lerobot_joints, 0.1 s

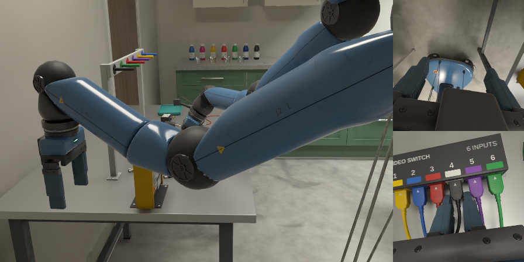R joints 55 45 42 32 -70 114, 552 -697 41, 58 4 -82, 8 -100 0, 19. L joints -23 50 65 0 -114 23, 639 -17 175, 0 0 -100, 0 -100 0, 94. Torso joints 695. Base. Camera 281 642 515, 14 -94 -30, -99 -14 -2
{"right_j1.pos": 55.1, "right_j2.pos": 45.1, "right_j3.pos": 41.8, "right_j4.pos": 32.0, "right_j5.pos": -70.1, "right_j6.pos": 113.9, "right_grip.pos": 20, "left_j1.pos": -22.6, "left_j2.pos": 49.5, "left_j3.pos": 64.9, "left_j4.pos": 0.0, "left_j5.pos": -114.4, "left_j6.pos": 22.6, "left_grip.pos": 100, "t1.pos": 694.7, "forward.pos": 0.0, "left.pos": 0.0, "turn_left.pos": 0.0}

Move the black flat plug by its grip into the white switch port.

{"right_j1.pos": 54.8, "right_j2.pos": 45.9, "right_j3.pos": 40.1, "right_j4.pos": 32.2, "right_j5.pos": -69.6, "right_j6.pos": 113.3, "right_grip.pos": 36, "left_j1.pos": -22.6, "left_j2.pos": 49.5, "left_j3.pos": 64.8, "left_j4.pos": 0.0, "left_j5.pos": -114.4, "left_j6.pos": 22.6, "left_grip.pos": 100, "t1.pos": 694.7, "forward.pos": -0.3, "left.pos": 0.1, "turn_left.pos": -0.1}
